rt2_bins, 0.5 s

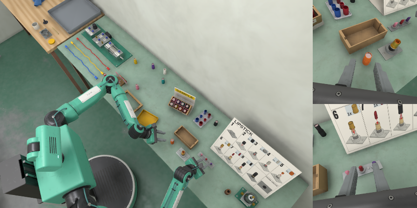R 747 -282 94, 78 10 -61, 11 -99 -2, 30. L 602 -32 107, 69 -27 -67, -37 -93 0, 36. Base. Camera 443 -468 1490, 14 43 -89, 90 -43 -7

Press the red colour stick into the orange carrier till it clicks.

0 145 142 117 128 128 137 184 118 176 126 124 119 126 171 128 128 128
